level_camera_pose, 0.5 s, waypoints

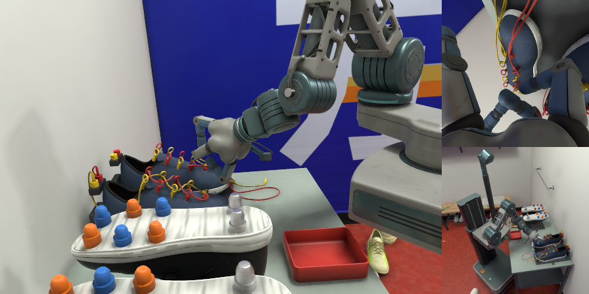R -73 307 779, -66 53 53, -66 -8 -74, 88, tips 0 -126 136, 21 0 124, 0 -19 106, -21 0 125. Base. Camera 433, -2 34 94, 100 7 0
R482577445434553553434492426088t500500500i500500500m500500500r500500500 B500500500

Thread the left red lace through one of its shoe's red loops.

R481577445434553553434492426084m500495493r500500499
